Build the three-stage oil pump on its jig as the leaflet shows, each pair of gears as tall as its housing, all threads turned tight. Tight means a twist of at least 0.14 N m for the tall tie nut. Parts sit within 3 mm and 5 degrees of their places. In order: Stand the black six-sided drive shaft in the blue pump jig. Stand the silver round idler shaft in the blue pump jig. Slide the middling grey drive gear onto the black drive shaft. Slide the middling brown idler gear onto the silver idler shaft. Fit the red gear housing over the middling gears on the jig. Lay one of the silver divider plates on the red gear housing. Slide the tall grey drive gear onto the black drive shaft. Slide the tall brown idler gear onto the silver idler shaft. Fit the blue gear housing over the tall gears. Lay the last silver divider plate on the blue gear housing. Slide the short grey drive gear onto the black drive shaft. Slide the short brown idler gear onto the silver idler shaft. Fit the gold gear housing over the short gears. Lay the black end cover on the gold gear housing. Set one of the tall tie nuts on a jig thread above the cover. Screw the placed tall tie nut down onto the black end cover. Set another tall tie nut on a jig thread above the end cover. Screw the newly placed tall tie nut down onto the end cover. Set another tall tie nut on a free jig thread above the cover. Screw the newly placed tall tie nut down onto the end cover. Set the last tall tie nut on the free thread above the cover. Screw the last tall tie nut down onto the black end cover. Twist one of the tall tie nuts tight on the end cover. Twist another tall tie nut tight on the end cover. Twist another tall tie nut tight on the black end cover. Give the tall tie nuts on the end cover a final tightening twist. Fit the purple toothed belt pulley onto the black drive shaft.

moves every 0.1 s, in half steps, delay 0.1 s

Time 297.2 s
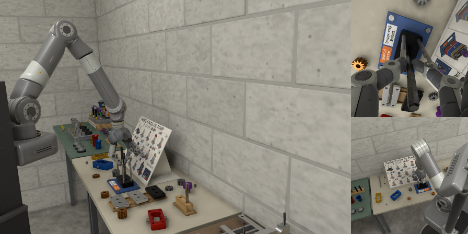C512 R433629618504600503575495566004t500485675i530609670m500513677r470609670e380475606

R500504500
R500510500
R500512500
R500510500
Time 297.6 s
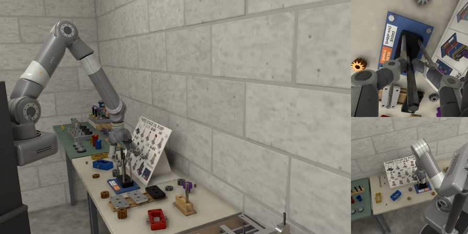C512 R433630618504600503575495566004t500485675i530609670m500513677r470609670e381476607

R500506500
hold
hold
Rt500515493i500499500m500474487r500499500
Rt500505498i500499500m500491497r500499500
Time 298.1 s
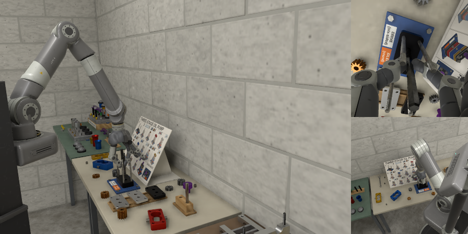C512 R433632618504600503575495566004t500485675i530609670m500513677r470609670e382477607

Rt500499500i500501500m500501500r500501500
Rt500498500m500502500
Rt500497500m500503500
Rt500496500m500503500
Rt500495500i500508495m500505500r500508495
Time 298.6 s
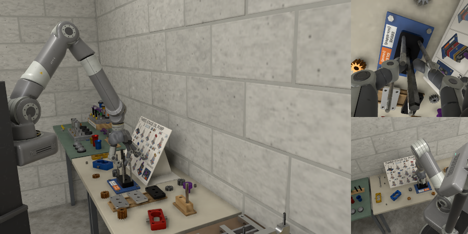C512 R433632618504600503575495566010t500482675i530609670m500516678r470609670e382477607

Ri500512491r500512491
Ri500512491r500512491
Ri500509493m500501500r500509493
Rt500499501
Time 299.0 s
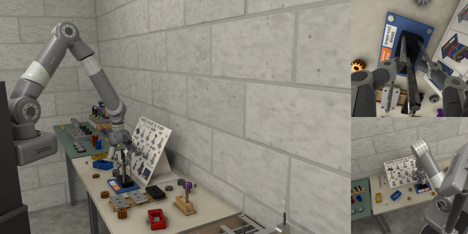C512 R433632618504600503575495566019t500478675i530619662m500520678r470619662e382477607

Ri500503498r500503497
hold
Ri500502498r500503497
Rr500504496
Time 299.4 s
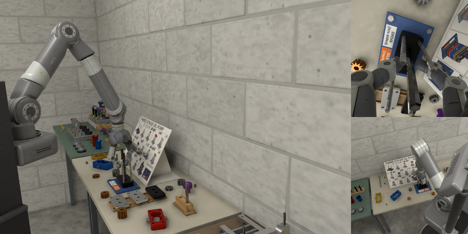C512 R433632618504600503575495566020t500477676i530623658m500520678r470622660e382477607

hold
R500490500t500499500m500501500
R500466500
R500440498
